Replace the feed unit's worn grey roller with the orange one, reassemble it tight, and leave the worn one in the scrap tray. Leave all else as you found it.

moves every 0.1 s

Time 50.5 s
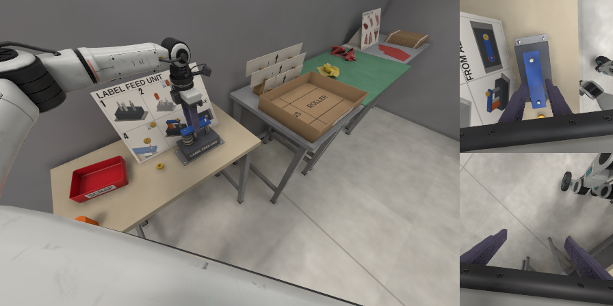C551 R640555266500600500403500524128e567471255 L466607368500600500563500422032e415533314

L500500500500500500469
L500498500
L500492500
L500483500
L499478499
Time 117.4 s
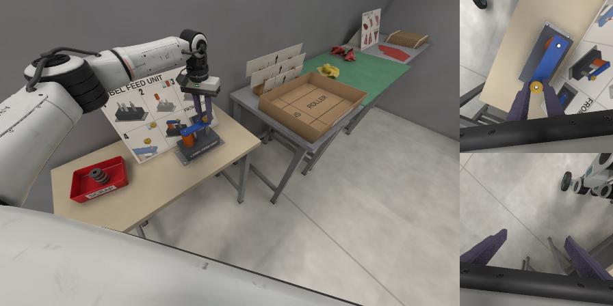C551 R640556266500600500403500524128e567472255 L477604377500600500403500525027e431536318

hold
hold
L500500500500501500518
hold
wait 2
L500500500500501500500
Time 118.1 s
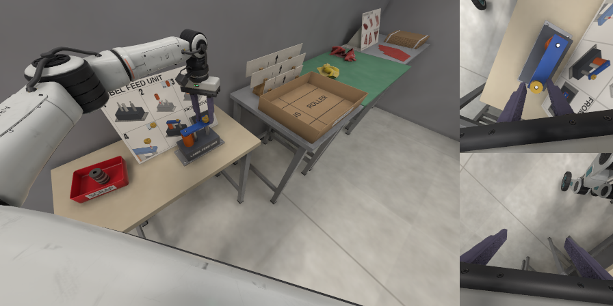C551 R640556266500600500403500524128e567472255 L477604377500600500404500527045e431536318

hold
L500495500500500500535
L500486500
L498476498
L496467495
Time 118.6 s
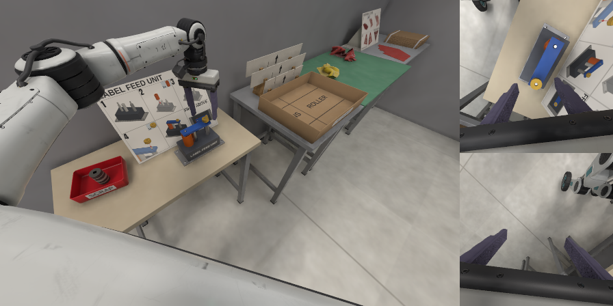C551 R640556266500600500403500524128e567472255 L477599377500600500404500527080e431534318

L490466488e483481495
L482474479
L474483471
L470489465
L469493463
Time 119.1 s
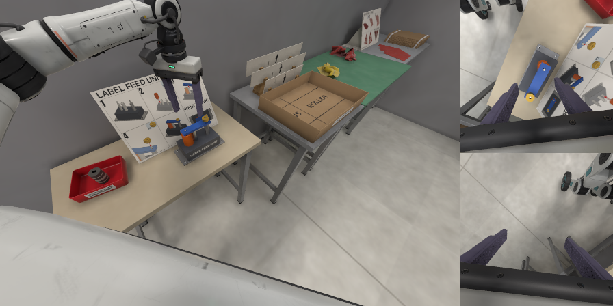C551 R641550264500600500403500525128e568467254 L467580362500600501404500528080e415522312

L469494463
L469494463
L471494465
L476495471
L482497479
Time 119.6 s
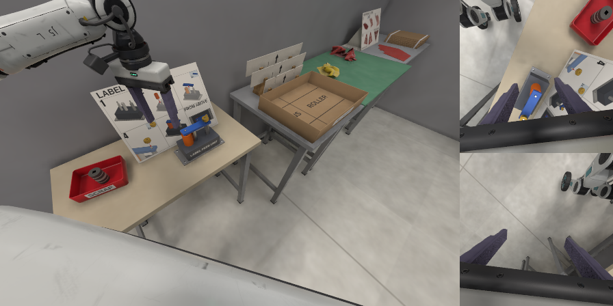C551 R641551264500600500403500525128e569467254 L452577344500600501404500528080e394523300

L490499488
L496500495
hold
hold
hold
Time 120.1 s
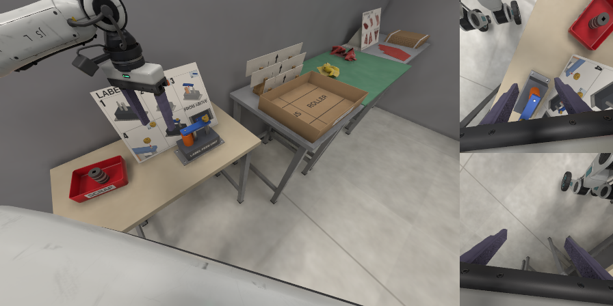C551 R641551264500600500403500525128e568467254 L450577342500600500404500528080e391524297

hold
hold
hold
hold
hold
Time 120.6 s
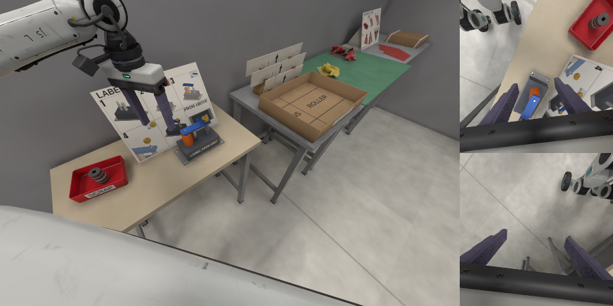C551 R641551264500600500403500525128e568467254 L450577342500600500404500528080e392524297

done
